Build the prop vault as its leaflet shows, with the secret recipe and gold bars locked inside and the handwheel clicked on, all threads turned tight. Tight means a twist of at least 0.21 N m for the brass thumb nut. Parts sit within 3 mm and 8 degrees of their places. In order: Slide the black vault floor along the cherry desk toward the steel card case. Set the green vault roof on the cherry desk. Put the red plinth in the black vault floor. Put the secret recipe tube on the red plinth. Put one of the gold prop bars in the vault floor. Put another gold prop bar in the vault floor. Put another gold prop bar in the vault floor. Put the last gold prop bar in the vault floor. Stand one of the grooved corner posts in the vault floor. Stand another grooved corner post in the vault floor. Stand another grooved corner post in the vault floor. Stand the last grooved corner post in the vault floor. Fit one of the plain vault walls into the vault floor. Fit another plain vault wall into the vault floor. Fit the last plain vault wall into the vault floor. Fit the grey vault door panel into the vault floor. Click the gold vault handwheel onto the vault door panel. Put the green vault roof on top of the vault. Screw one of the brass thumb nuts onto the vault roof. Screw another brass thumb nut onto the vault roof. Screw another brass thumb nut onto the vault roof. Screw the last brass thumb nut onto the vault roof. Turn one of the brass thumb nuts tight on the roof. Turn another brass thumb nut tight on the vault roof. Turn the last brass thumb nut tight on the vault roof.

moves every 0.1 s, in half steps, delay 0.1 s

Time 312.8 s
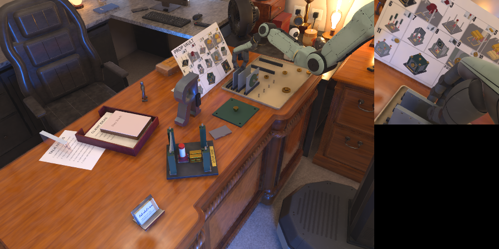C542 R556725613492599490424500565001t520545648i531565650m509566650r487548574e629674528

Rr500501497
R500496500t501514495i499493497m499493497r500501497
R500484500t502522491i498489495m498489494
R500468500t503525490i497488495m498487494r500501498
R500450500t503525490i497488495
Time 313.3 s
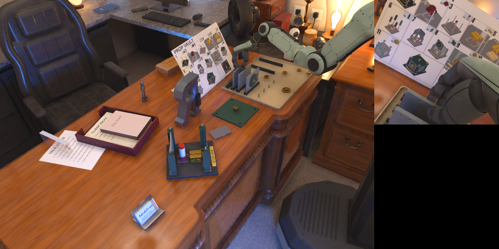C542 R556723613492599490424500565000t520546648i531565649m508565649r487550569e629674528

R501436498r500502498
R497416496i497487495
R495404493
R487402482499504497500
R477408467497508496500
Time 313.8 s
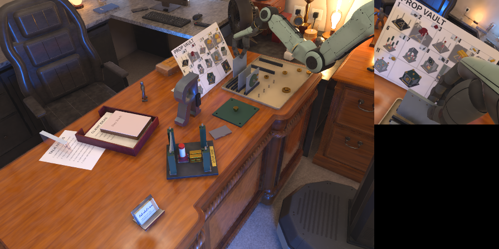C542 R555702612492599490424500566000t519546648i530565650m507564650r487552567e627672530

R466426450494510494500
R459444437492512493500
R450462423493514492500
R444478415493516492500
R442492410492518493500
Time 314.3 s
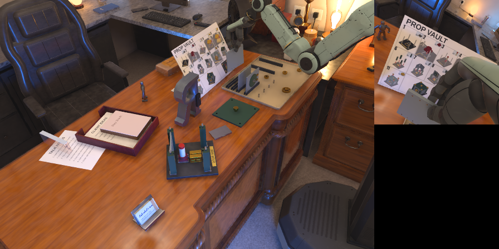C542 R545686596495599486433507574000t519546648i530565650m507564650r487552567e619671528

R440496409490518493500
R441498411490518493500
R443498412492518493500
R444500411491518495500t502525490i498487495
R444498411489518494500
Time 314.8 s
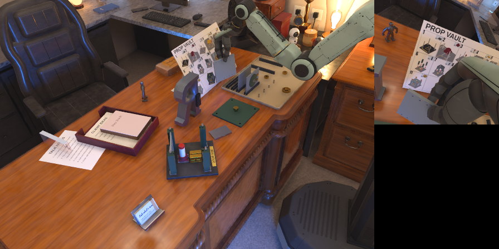C542 R530686574498598480446516583000t519546648i530565650m507564650r487552567e609671517

R442498410489516494500
R441498411489516494500
R443500412489518494500
R445498413490518497500
R445498412490518497500
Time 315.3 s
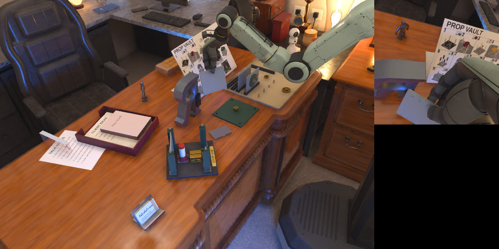C542 R512686547498595470464527589000t519546648i530565650m507565650r487552567e597667508

R445498412490516497500
R445500412490516497500
R446500414489518499500
R445498416489518499500
R447500417489518499500
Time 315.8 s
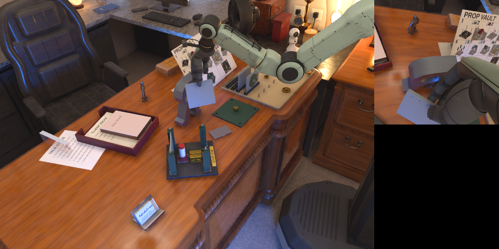C542 R497686522495593462480536591000t519546648i530565650m507565650r487552567e586661499

R451504419489516499500
R454512425491514500500
R461520438493514501500
R470528450493512501500
R480530469
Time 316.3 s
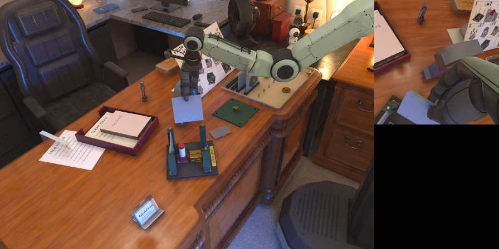C542 R484690502490589456494543590000t519546648i530565650m507565650r487552567e577653491

R491526486497502501500
R497514496
hold
hold
hold
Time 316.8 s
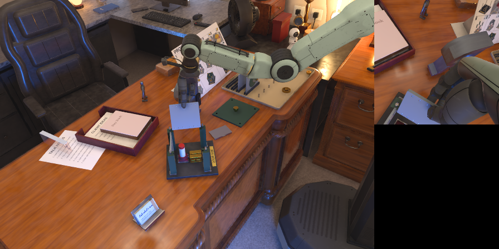C542 R481694499489588455495545589000t519546648i530565650m507565650r487552567e576652489

hold
R501504507
R501508512
R501510512499500502500
R500508509
R501506507
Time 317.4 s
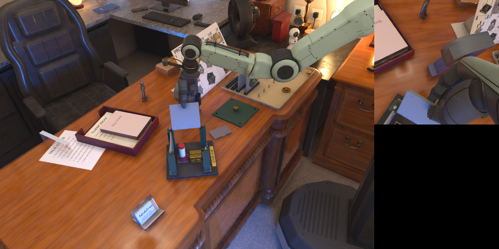C542 R481696501488588455495545589000t519546648i530565650m507565650r487552567e577653490

R500504504
R500504504
R501504507t501525490
R501504510
R500502509
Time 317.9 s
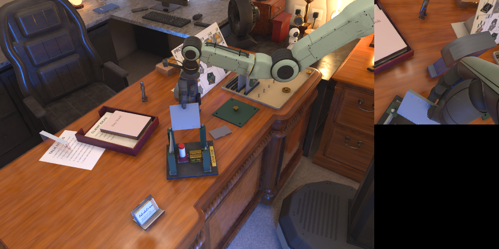C542 R481698503488588455495545589000t519546648i530565650m507565650r487552567e577653491

R499500506
R501498503502500501500
hold
hold
hold
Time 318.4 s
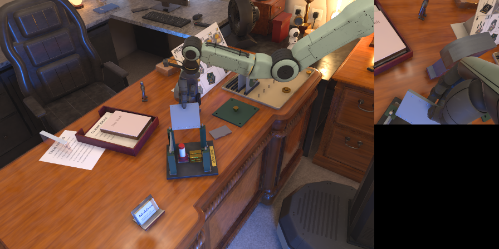C542 R481698504488589455495545589000t519546648i530565650m507565650r487552567e578653491

hold
R499500502
R498500499501500498500
R499496493507500499500
R501494485518500501500
R502492479522500501500
R503490474522500501500
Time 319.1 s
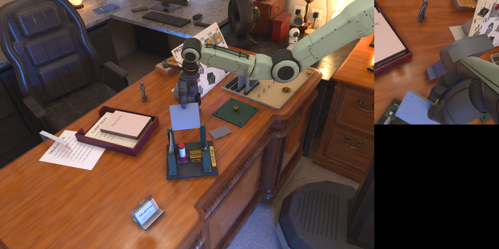C542 R481698503488590459495541591000t519546648i530565650m507565650r487552567e577653489

R502494476524500502500
R502496476524500502500
R501496473525500500500
R501498469527498501500
R502500467527498501500
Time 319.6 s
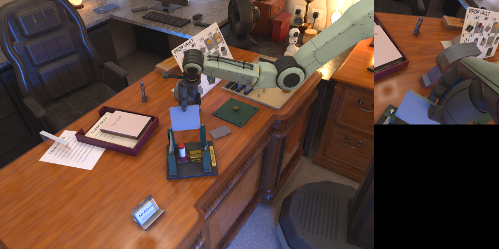C542 R481697497488598482495517598000t519546648i530565650m507565650r487552567e578655479

R503502470526500503500
R503502474523500503500
R502502479520500502500
R500500487512500499500
hold
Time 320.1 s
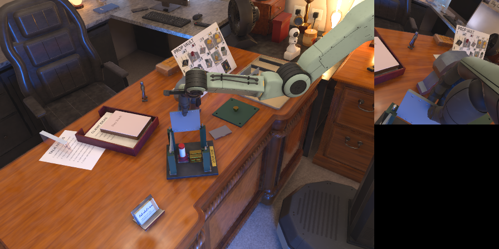C542 R482697490486599505494494600000t519546648i530565650m507565650r487552567e580656470

hold
hold
hold
hold
R501498503
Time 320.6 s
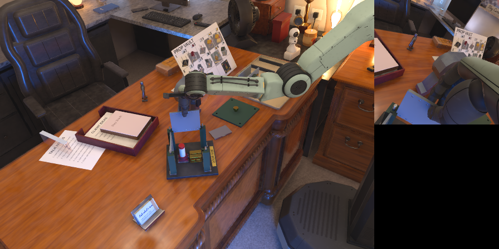C542 R482697490487599507494493600000t519546648i530565650m507565650r487552567e580655469

R503498504
hold
R502498501
hold
R500500500
R500510500500502500500
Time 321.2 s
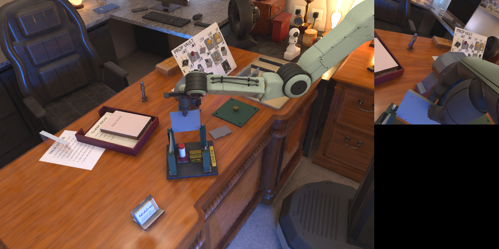C542 R482697490487599506494493600000t519546648i530565650m507565650r487552567e580655469

R502522501
R502534501
R502544501
R500548500
R500552500
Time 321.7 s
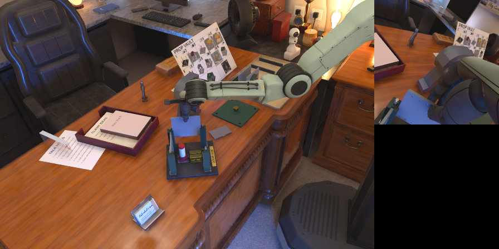C542 R482706490487599507495493600000t519546648i530565650m507565650r487552567e580656469

R501552498
R503548499
R500538500
R500528500
R500518500
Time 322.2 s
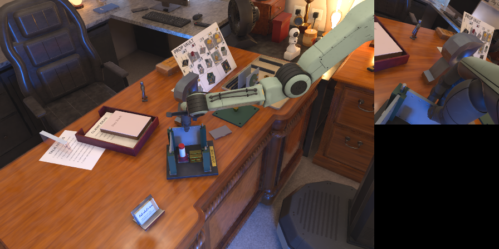C542 R482719490487599507495493600000t519546648i530565650m507565650r487552567e580656469

R502512501
R502506501
hold
R500498500
hold
R500500500t500518493i498490496m500491495
Rt500506498i499497499m500497499
Rt500499500i500501500m500501500
hold
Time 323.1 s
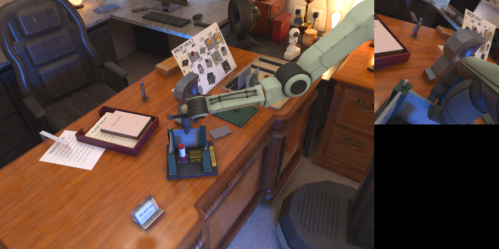C542 R482722490487599507495493600002t519544648i530566650m507566650r487552567e580655469

Ri500501500m500501500
R501500498t500499500i500501500m500501500
Rt500497500i500503500m500503500
R500500500t500495500i500506500m500507500r500499503
Rm500505500r500499506
Rt501498501m501503500r500499507
R500498500i501501500r500499507
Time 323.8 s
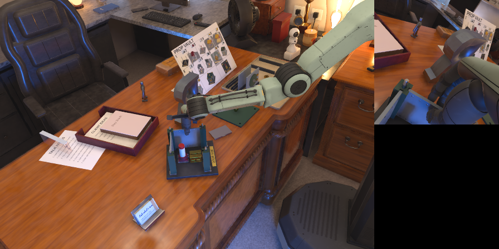C542 R482722490487599507495493600013t519539648i530572650m507572650r487551570e579655469

R500486500t501501500r500499506
R500476500r500498505
R503472504
R506470510
R515470526500496500500
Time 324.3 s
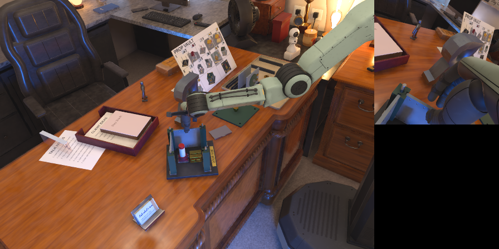C542 R482718490487599506495493600014t520540649i531573650m508573650r487549579e580656469

R529472543500492500500
R541478559499488502500
R548484571499486502500
R553492579499486502500
R556496582499484502500
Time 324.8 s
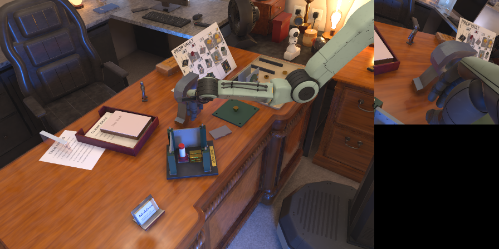C542 R491711503485599505487493599014t520540648i531573650m508573650r487548580e593668477

R558500586499484502500
R559502589498484504500
R561502590496484503500
R559500589497482501500
R559500589499482502500
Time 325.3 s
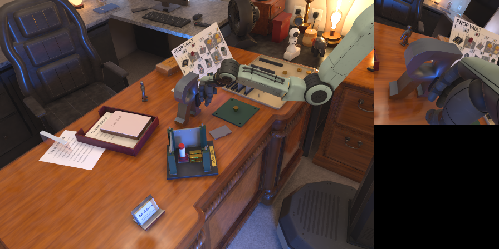C542 R507710526483598500471495596014t520540648i531573650m508573650r487548580e612679487

R559500589499484502500
R559500589499484502500
R559500589499484502500
R560502587499484502500
R557500588497484501500
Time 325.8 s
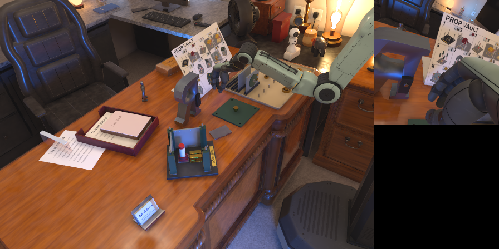C542 R522710547482598495457496590014t520540648i531573650m508573650r487548580e625684494

R557500588497484501500t500499501m500501500
R557500588498484504500
R559500589499484502500t500499500
R559500589497484501500
R557500588497484501500
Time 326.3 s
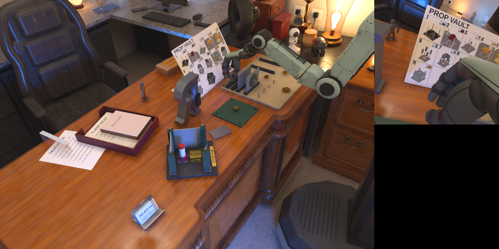C542 R540710573481598489442498581015t519539649i531573650m508573650r487548580e632684503

R557500588497484501500
R555500584497484501500
R554502581498486499500
R550506572500488500500i500501500
R545508565500488500500
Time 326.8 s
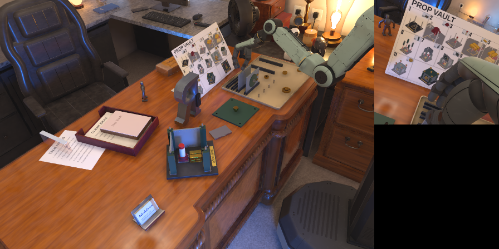C542 R555711596483597484430500571015t519539649i531573650m508574650r487548580e633680517

R534512550498490499500
R520516534498494499500
R510514515500498500500
hold
R500500500
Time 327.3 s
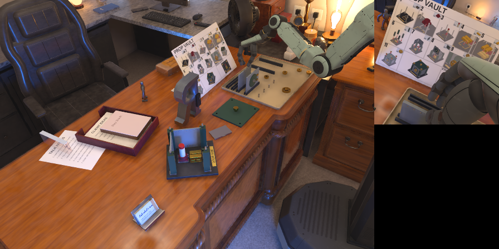C542 R564714608484597481424500566016t520539649i531574650m508574650r487548580e634676526

hold
R500500500
hold
hold
R497500496
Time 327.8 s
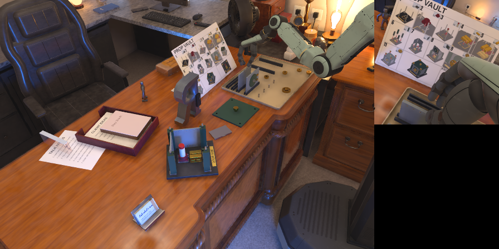C542 R564714608484597481425500566016t520539649i531574650m508574650r487548580e634677526

hold
hold
R500502500
R498514499500498500500
R498528499
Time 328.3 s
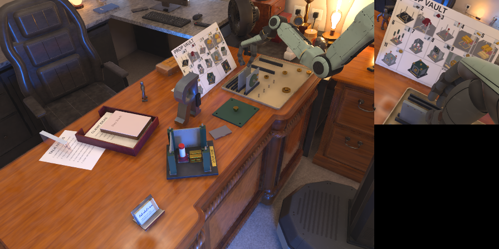C542 R563714608484597481425500566016t520539649i531574650m508574650r487548580e634677526

R497536501
R498538499
R500534500
R502524501
R502510501
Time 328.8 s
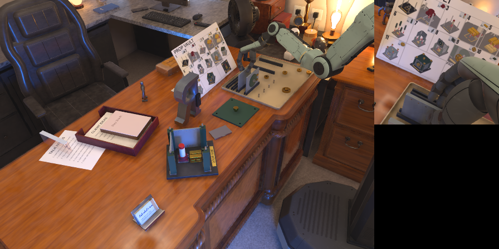C542 R563724608484597481424500565016t520539649i531574650m508574650r487548580e634677525

hold
hold
Rt500502500i500497500m500497500
Rt500505500i500494500m500494500
hold
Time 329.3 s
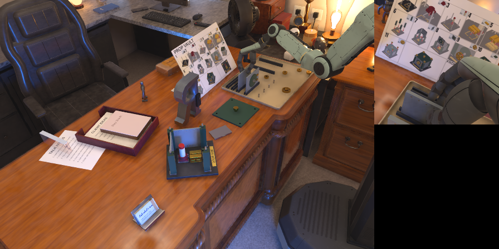C542 R563725608484597481424500565013t520540649i531572650m508572650r487548580e635677525

Rt500504500i500494499m500494499
Rt500504500i500494499m500494499
Rt500504500i500495500m500494500
Rt500501499i499500500m500499499
Rt501507498i499499499m499498498r500500499
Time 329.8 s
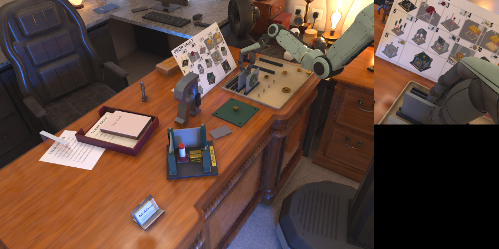C542 R563725608484597481424500565003t520543649i532565650m509565651r487548580e635677525

Rt501512496i499497498m499496497r500500496
Rt501514496i499495498m499494497
Rt501512496r500500496
Rt501512496i498494498m500493497r500500497
Rr500500497
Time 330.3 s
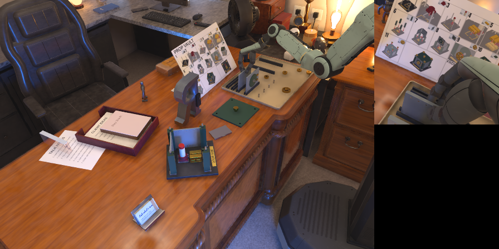C542 R563725608484597481424500565001t520545648i531566650m508566650r487548575e635677525

Ri499494498r500500497
Rr500501497
R500498500t501515495i499493497m499492496r500501497
R500484500t502523491i498489496m499488494
R500468500t503526489i497488495m498487493r500501498
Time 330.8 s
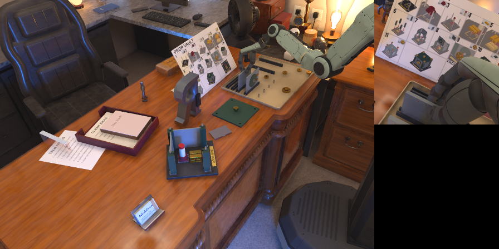C542 R563725608484597481424500565001t520545648i531565650m508565650r487549570e635677525

R500450500t503527489i497487495m498487493r500501498
R500436500r500501498
R500416500r500502499
R498404499500498500500
R499400497
